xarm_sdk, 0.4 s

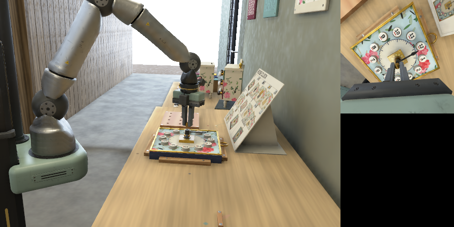R 497 -147 101, 0 0 -100, 47 -88 0, 12. Base. Camera -126 -1064 453, 49 83 -28, 86 -51 3
arm.set_servo_cartesian([497.3, -147.4, 100.5, 180.0, 0.1, 28.0])
arm.set_gripper_position(96)
base.move(0.0, 0.0, 0.0)

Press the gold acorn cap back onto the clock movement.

arm.set_servo_cartesian([496.3, -149.4, 98.5, 180.0, 0.3, 28.0])
arm.set_gripper_position(0)
